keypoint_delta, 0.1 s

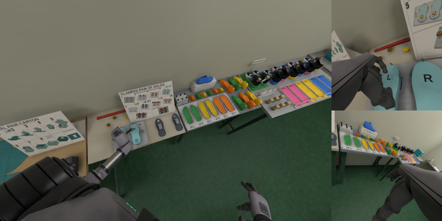R 388 698 -143, 0 100 0, 53 0 85, 96, tips 15 -12 123, 26 105 124, 5 106 125, -16 106 122, -40 102 103. L -349 887 222, 0 100 0, 79 0 -61, 24, tips 15 -20 108, 23 -74 110, 5 -44 74, -11 -40 66, -27 -38 59. Base. Head 32 64. Camera 949, 0 90 44, 100 0 0

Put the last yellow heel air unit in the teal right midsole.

R500500500 L493499550492501499509501504t500500500i500500500m500500500r500500499l500500500 B500500500
